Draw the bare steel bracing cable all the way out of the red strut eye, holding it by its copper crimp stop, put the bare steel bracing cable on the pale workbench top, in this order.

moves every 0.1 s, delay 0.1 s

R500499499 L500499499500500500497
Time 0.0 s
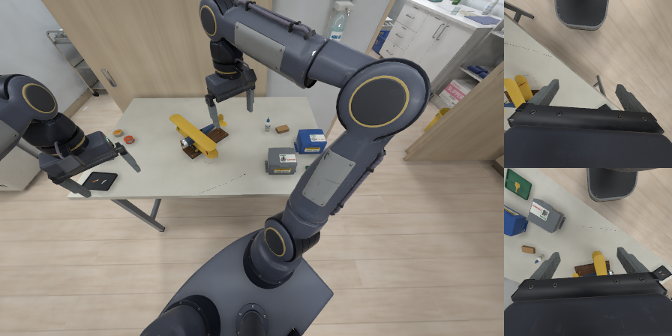C554 R489578355500600500422500437110e547529303 L412591307500600500422500437110e423529230

L502501502501502501500
L505504506504504502490
L508507511507506504500
L510510516509509506493
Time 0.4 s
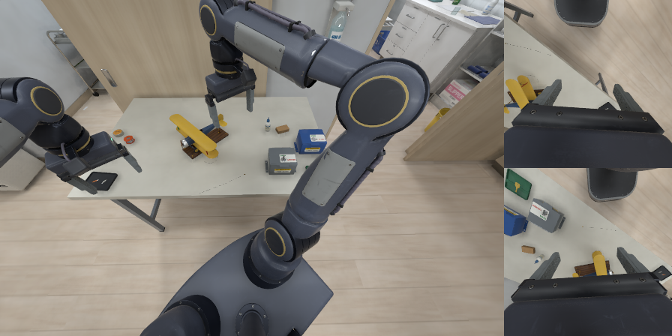C554 R489578355500600500422500437110e547529303 L414593310497600506419501442100e424529229

L513512520510511507500
L514514523512511507492
L513514522513511507500
L514514522514511507493
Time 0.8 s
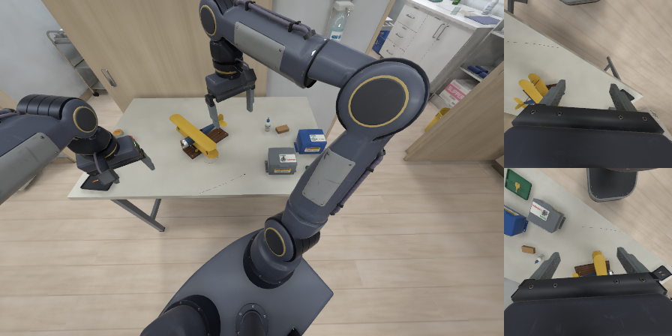C554 R489578355500600500422500437110e547529303 L419599320489597523410500456085e425528230

L515514523514511506500
L514515523514511504493
L513515521515511503500
L513515522515511503492
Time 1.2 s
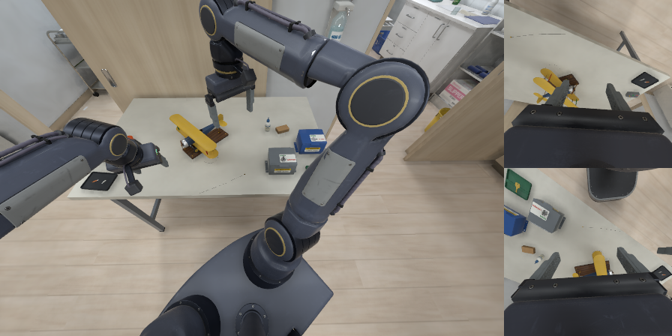C554 R489578355500600500422500437110e547529303 L425605330487590542405501470071e426528230

L512514521515511502500
L513516522515511501493
L512516521514511500500
L512515520514512499492
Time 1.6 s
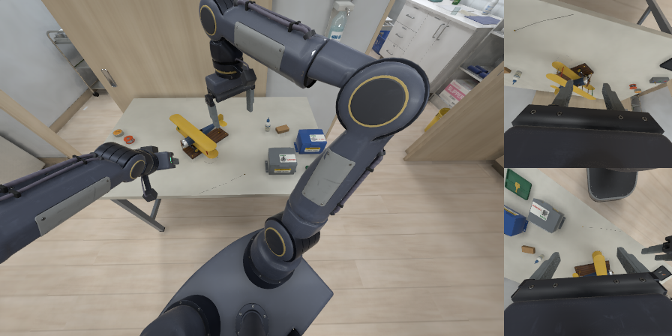C554 R489578355500600500422500437110e547529303 L431612340494578563401503487056e426529234

L512515519514512499500
L512515519513513499500
L512516520513513498500
L511516519513513498500
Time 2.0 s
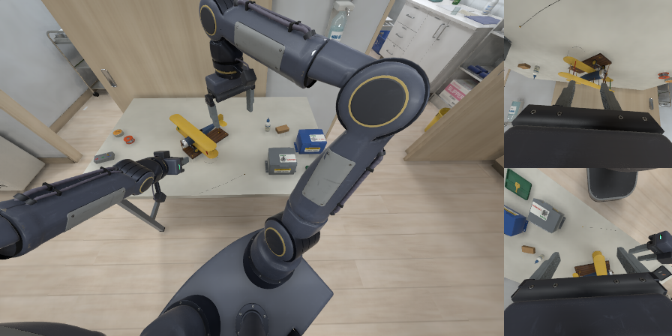C554 R489578355500600500422500437110e547529303 L436619349509564577400505507048e425532242

L511517519512514498500
L511517520512514498497
L510517519512514498500
L512518519512514499497
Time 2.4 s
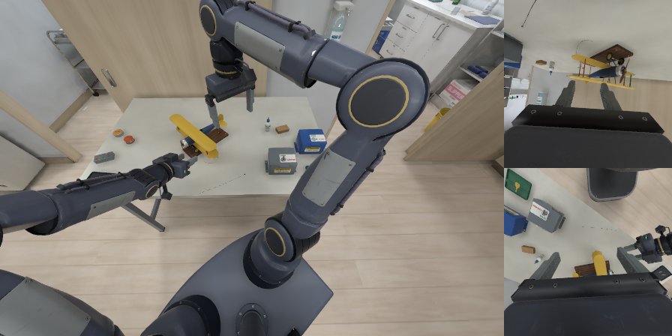C554 R489578355500600500422500437110e547529303 L442628359530547583405504532048e417543259

L510518519510513499500
L509517517508511499500e489529526
L507515512506508499500e494523521
L507512508504504499500
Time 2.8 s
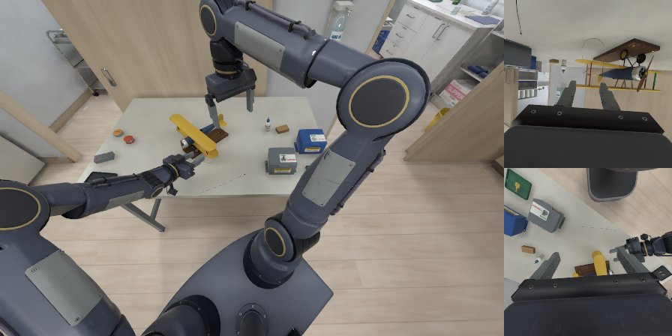C554 R489578355500600500422500437110e547529303 L446636367545536582412501548045e412554270

L504508505
L501503503500500500500
L500500501
hold
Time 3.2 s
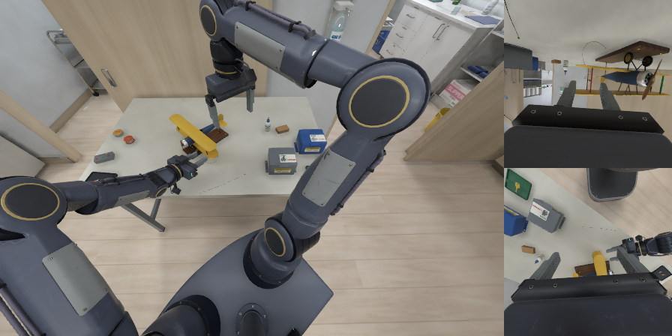C554 R489578355500600500422500437110e547529303 L447639369546534582413500549045e412557272

L500500499
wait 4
L500499498
L500498497
hold
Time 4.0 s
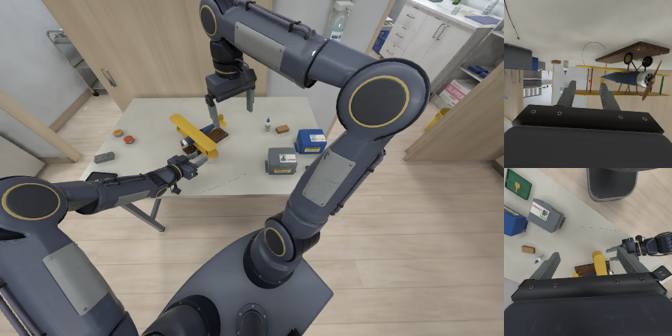C554 R489578355500600500422500437110e547529303 L447639369546534582413500549045e412557272

hold
L501500500500500500469
L503502505
L505504511
L506505513
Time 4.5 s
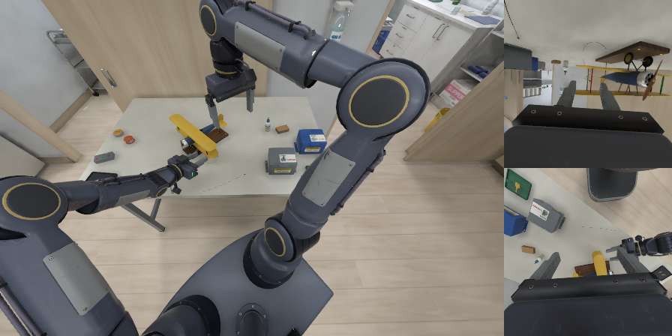C554 R489578355500600500422500437110e547529303 L448639370546534582413500549045e412558273

L506505512
L505504510
L503503506
L501500503
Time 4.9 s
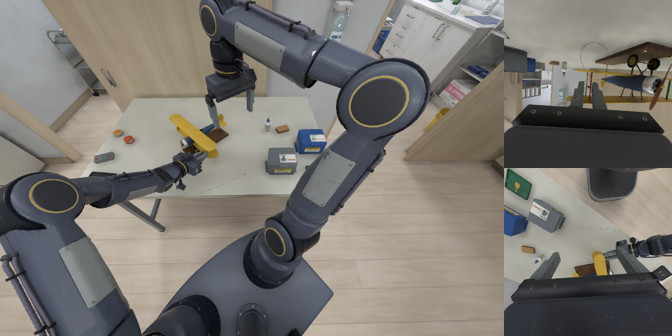C554 R489578355500600500422500437110e547529303 L450642376546535582413500549014e414562278

hold
L500500499
L500500499
hold
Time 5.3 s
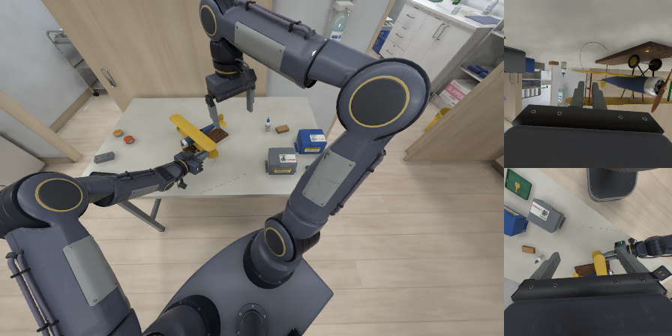C554 R489578355500600500422500437110e547529303 L451642376546535582413500549014e414563278

hold
L500500499
L499500500
hold
hold
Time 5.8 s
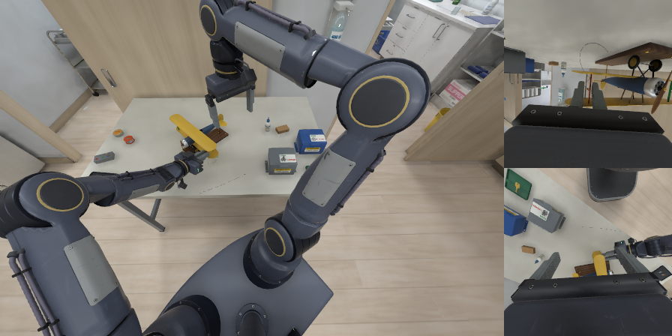C554 R489578355500600500422500437110e547529303 L451642377546535582413500549014e414563278

hold
L500500499501500500486
hold
hold
L500498498
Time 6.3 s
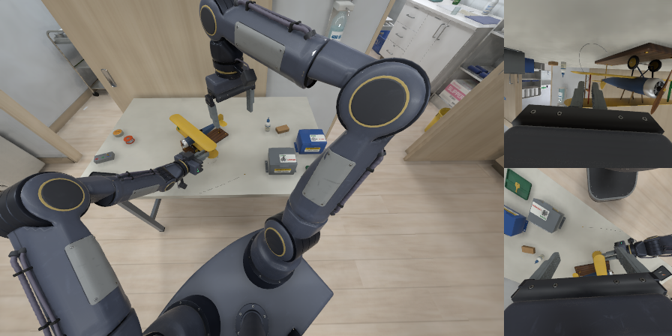C554 R489578355500600500422500437110e547529303 L450643377546534582413500549014e414563278

hold
hold
hold
hold
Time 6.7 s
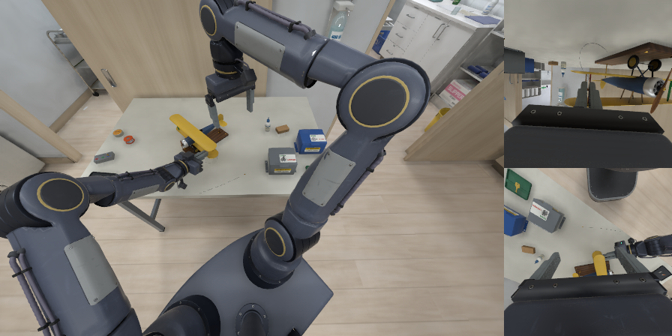C554 R489578355500600500422500437110e547529303 L450642377546534582413500549003e414563278

hold
hold
hold
hold
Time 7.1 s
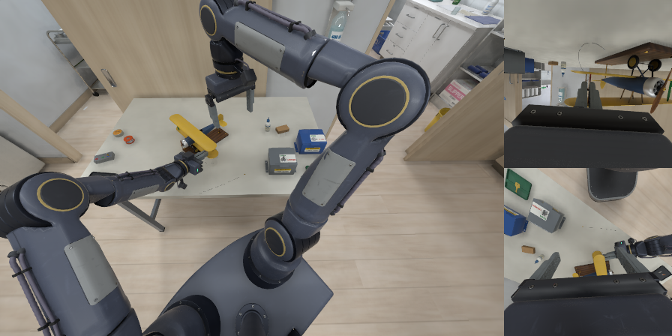C554 R489578355500600500422500437110e547529303 L450642377546534582413500549003e414563278

hold
L498499497
L495499493
L491499489
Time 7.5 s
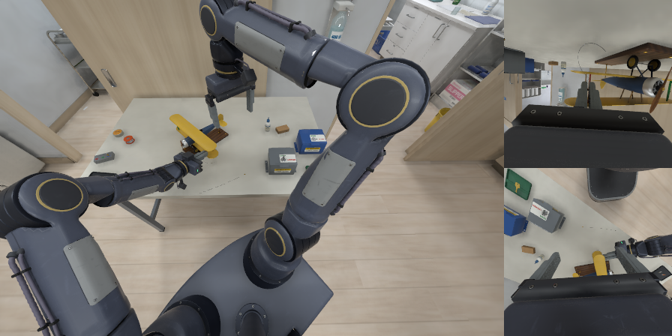C554 R489578355500600500422500437110e547529303 L450642376546534582413500549003e414563278

L487499485
L481498482
L476497480499500501500
L473496480497500501500
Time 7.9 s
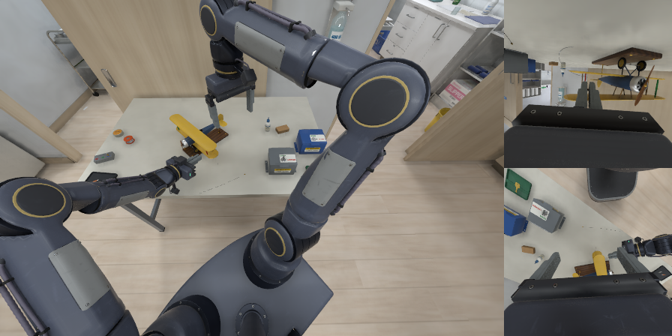C554 R489578355500600500422500437110e547529303 L441642369545535582412500548003e409560272

L470496480495499502500
L468496481493497503500e499484483
L465494483491496504500
L464493485489496506500
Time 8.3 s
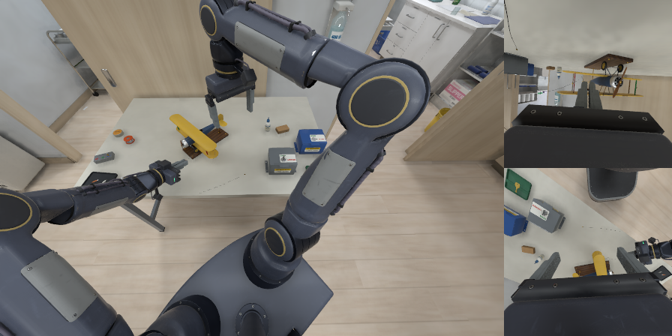C554 R489578355500600500422500437110e547529303 L427640361541545580411501545003e407553264

L462493487488496506500
L459492489488496506500
L458492491489496505500
L461492494491496504500
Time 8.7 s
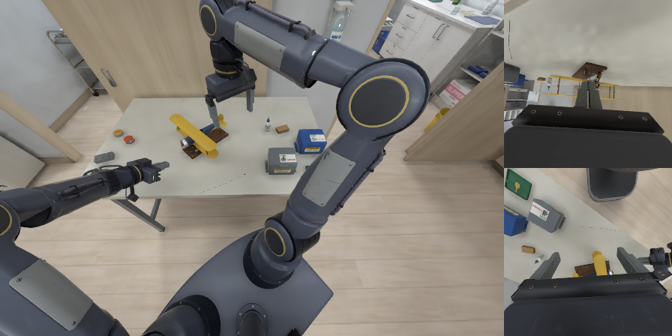C554 R489578355500600500422500437110e547529303 L412637356532560573408500540003e411548261

L465493496494497503500
L475495498497499502500
L482497499
L491498500
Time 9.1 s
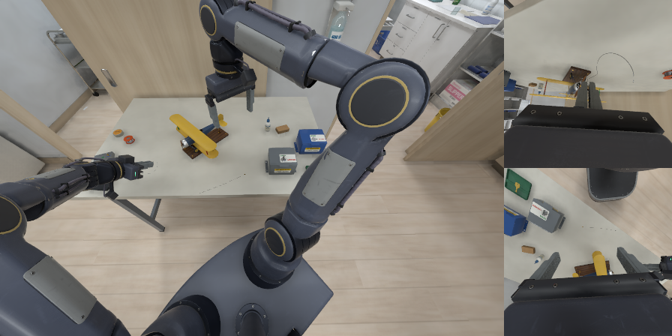C554 R489578355500600500422500437110e547529303 L398635355528567569407500538003e413547262

hold
hold
L501499499
hold
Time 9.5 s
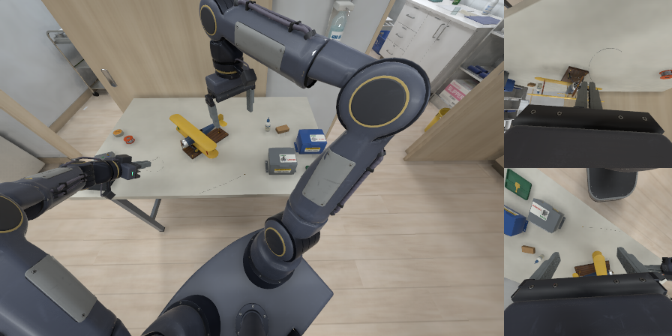C554 R489578355500600500422500437110e547529303 L396635355528567569407500537003e413547262

hold
hold
L501499499
hold
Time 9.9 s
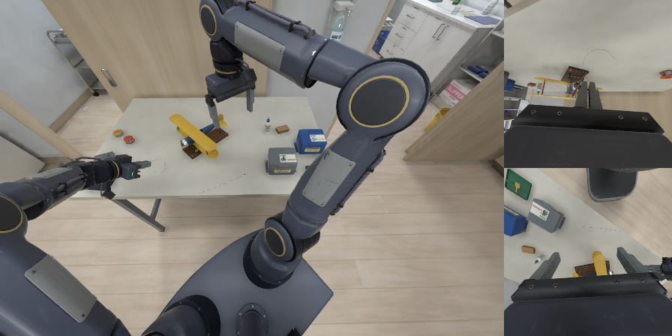C554 R489578355500600500422500437110e547529303 L397635355528567569407500537003e413547262

hold
hold
hold
hold
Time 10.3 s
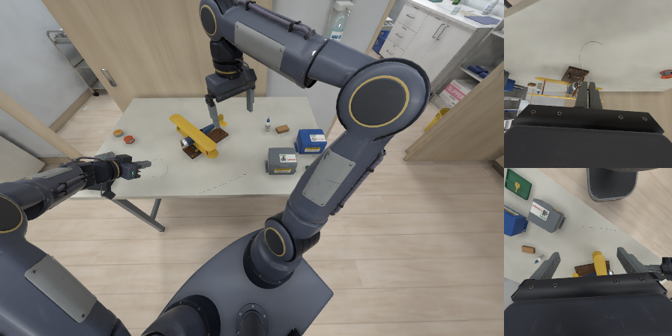C554 R489578355500600500422500437110e547529303 L397635355528567569407500537003e413547262

hold
hold
L494505502498496500500
L486513505496492501500
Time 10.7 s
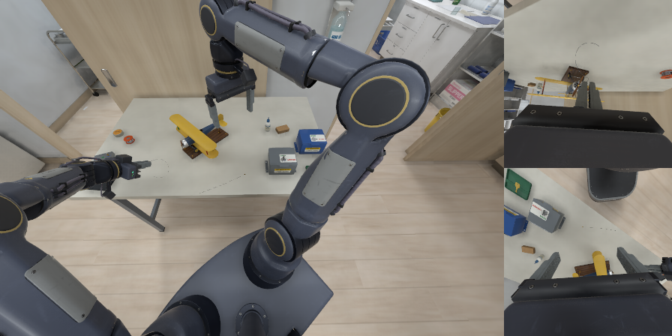C554 R489578355500600500422500437110e547529303 L396635355527567569407500537003e413547262

L478522508495488501500
L471529509494485502500
L469533508493483502500
L471533506493484502500
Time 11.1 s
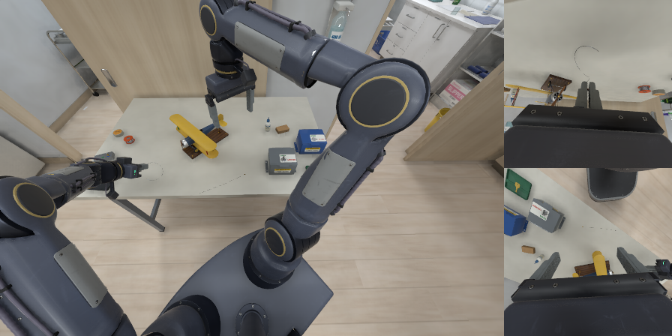C554 R489578355500600500422500437110e547529303 L386646359513573567402501518003e414553269

L476529503495487501500
L482523501496490501500
L487516500498494501500
L493511500499497501500
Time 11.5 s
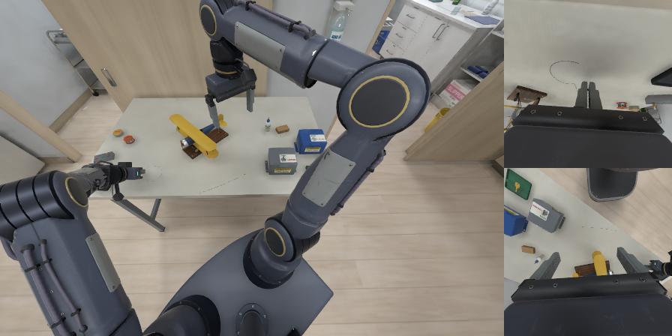C554 R489578355500600500422500437110e547529303 L376659361500579562400500500003e415563279

L495506499
L498502499500500500500
hold
hold
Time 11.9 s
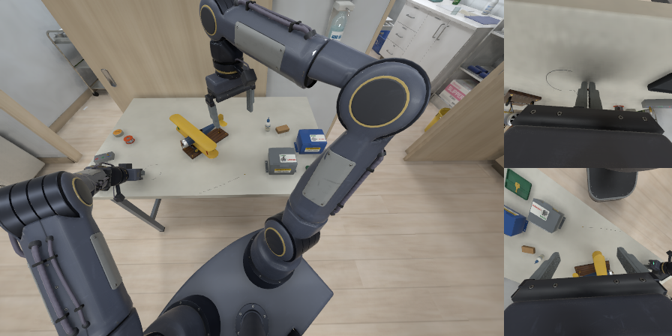C554 R489578355500600500422500437110e547529303 L374661361499579562400500499003e415564280

L500499499500500500525
hold
hold
hold
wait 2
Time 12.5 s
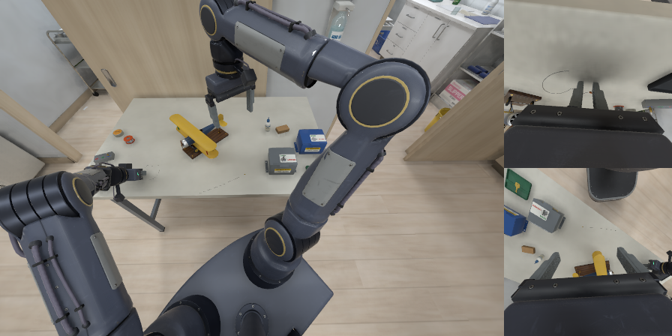C554 R489578355500600500422500437110e547529303 L374661361499579561400500499028e415564280

L500499498
L500494497
L500487496
L501478494
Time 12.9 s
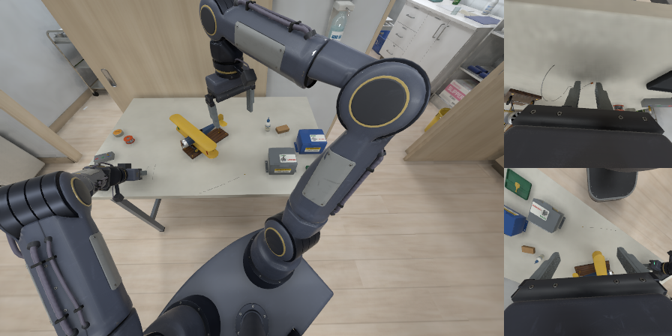C554 R489578355500600500422500437110e547529303 L374658360499579561400500499028e416562279

L501470492
L500464488
L501461485e508476482
L500459484
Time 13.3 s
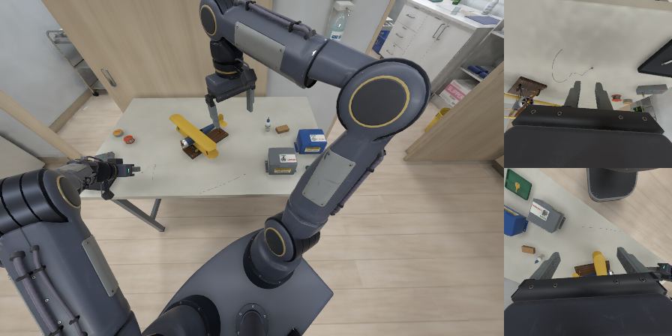C554 R489578355500600500422500437110e547529303 L374645356499579562400500499028e419556275

L500461484
L500467486
L500478489
L500488493
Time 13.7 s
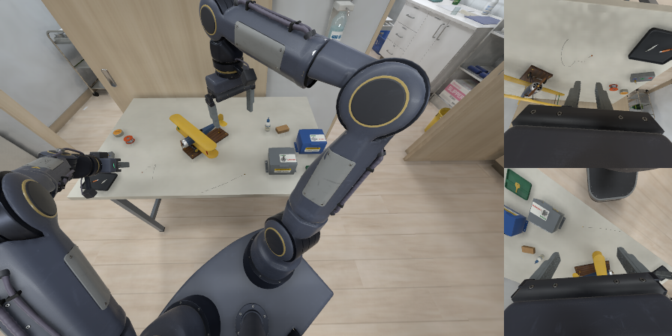C554 R489578355500600500422500437110e547529303 L374630350499579562400500499028e423546267

hold
hold
hold
hold
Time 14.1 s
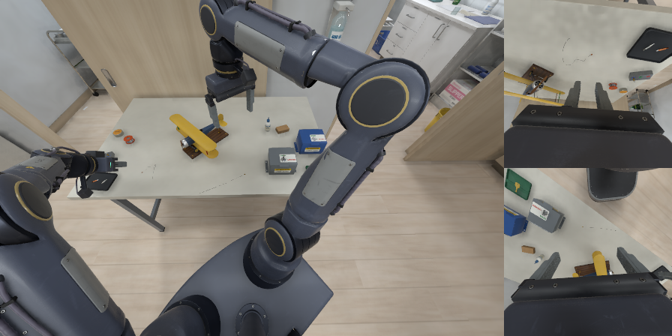C554 R489578355500600500422500437110e547529303 L374628349499579561400500499028e424544265

hold
hold
hold
hold
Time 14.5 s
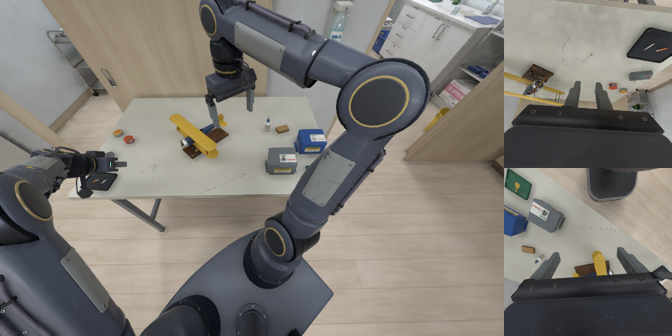C554 R489578355500600500422500437110e547529303 L374628349499579561400500499028e424544265

hold
hold
hold
hold
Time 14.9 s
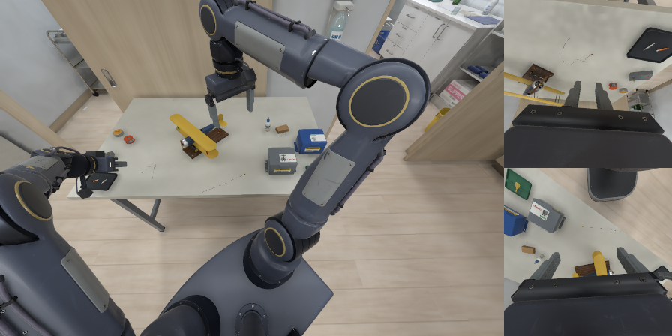C554 R489578355500600500422500437110e547529303 L374628349499579561400500499028e424544265

done
